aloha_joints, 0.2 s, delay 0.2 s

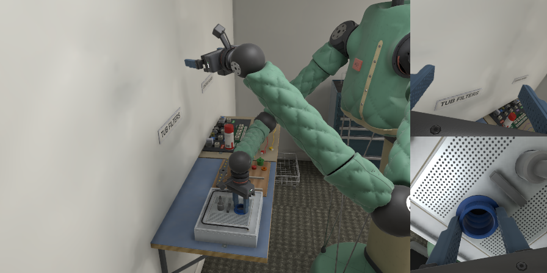R joints 38 19 -64 97 -138 97 31, 663 50 68, 0 1 -100, 52 -85 -1, 45. L joints 50 40 -27 114 -86 48 -10, 781 116 698, 38 -92 -7, -91 -39 13, 110. Torso joints 825. Camera 936 1116 884, -12 -90 -41, -98 17 -7
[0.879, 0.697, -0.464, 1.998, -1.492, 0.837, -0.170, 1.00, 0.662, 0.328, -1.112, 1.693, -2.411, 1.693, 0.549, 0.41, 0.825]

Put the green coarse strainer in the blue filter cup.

[0.879, 0.698, -0.464, 1.998, -1.492, 0.837, -0.170, 1.00, 0.658, 0.326, -1.107, 1.691, -2.416, 1.696, 0.571, 0.52, 0.825]
